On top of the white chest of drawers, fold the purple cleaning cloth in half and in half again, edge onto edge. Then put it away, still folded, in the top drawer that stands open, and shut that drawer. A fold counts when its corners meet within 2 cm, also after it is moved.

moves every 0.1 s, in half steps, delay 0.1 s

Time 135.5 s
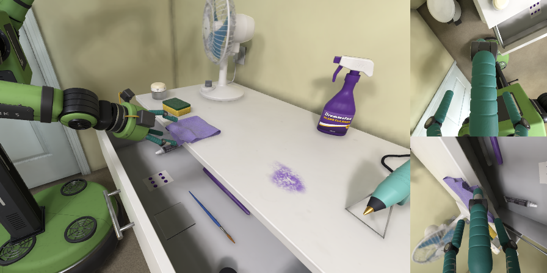C531 R472574370563553557461585465064e377517311 L411490474500600500554500416102e351468484

hold
hold
R499500502500500500500
R500500500
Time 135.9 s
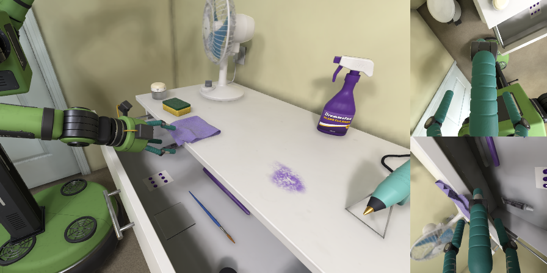C531 R471579370564550559463586466064e375524311 L411490474500600500554500416102e351468484

hold
hold
R507502498493500508496
R515504501483500517492
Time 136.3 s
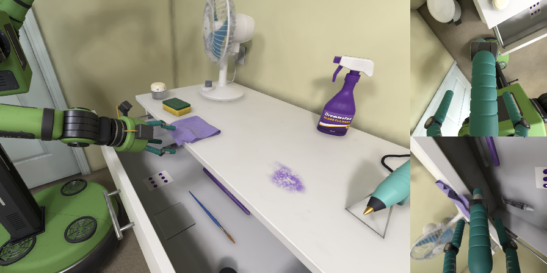C531 R471579370564550559463587466064e375524311 L411490474500600500554500416102e351468484

R522506508479500522500
R524508515481504523495
R526504516486508516500
R522500515491510512489
